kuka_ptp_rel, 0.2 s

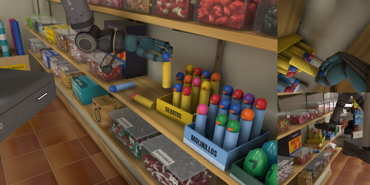R joints -41 32 11 126 45 -74 -91, 467 252 851, 85 -46 -24, 51 83 20, 18, tips 13 22 105, 18 51 105, 3 53 105. Torso joints 439. Camera 528 -385 1025, -18 90 -40, 98 21 2

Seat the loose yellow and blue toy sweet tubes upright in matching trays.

PTP_REL {A1 0.53, A2 2.52, A3 -0.97, A4 -0.71, A5 -2.53, A6 0.16, A7 1.26}
GRIP(3.2)
